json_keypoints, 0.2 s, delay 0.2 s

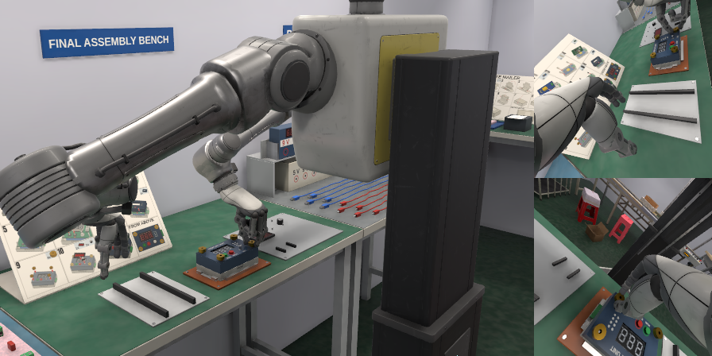R 387 -40 873, 0 0 -100, -98 -18 0, 4, tips 16 36 134, 17 65 135, 7 47 76, -11 43 66. L 462 314 914, 0 0 -100, -64 77 0, 84, tips 11 -1 133, 26 -101 135, 7 -101 135, -11 -43 71. Base. Camera -497 898 1418, 64 -72 -28, -75 -66 0
{"right": {"points": [386.8, -39.1, 992.6, 398.9, -37.4, 872.6, 374.9, -41.8, 872.6], "thumb": [16.1, 35.5, 133.9], "index": [16.8, 65.3, 134.8], "middle": [7.0, 47.0, 75.6], "ring": [-10.5, 43.5, 66.4]}, "left": {"points": [461.7, 313.7, 1034.1, 428.7, 353.4, 914.0, 495.1, 273.8, 914.2], "thumb": [10.5, -1.1, 133.4], "index": [26.1, -100.9, 135.2], "middle": [7.3, -101.0, 135.3], "ring": [-10.7, -43.3, 71.4]}, "base": [0.0, 0.0, 0.000]}

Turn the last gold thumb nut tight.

{"right": {"points": [386.7, -39.6, 993.3, 395.4, -45.5, 873.4, 379.4, -33.5, 873.3], "thumb": [16.8, 49.6, 129.5], "index": [18.5, 53.6, 130.9], "middle": [7.0, 47.1, 70.7], "ring": [-10.5, 44.6, 61.5]}, "left": {"points": [461.3, 313.5, 1034.3, 428.2, 353.4, 914.3, 494.8, 273.6, 914.4], "thumb": [10.7, -1.2, 133.5], "index": [26.0, -100.6, 135.2], "middle": [7.3, -101.1, 135.3], "ring": [-10.7, -43.3, 71.5]}}
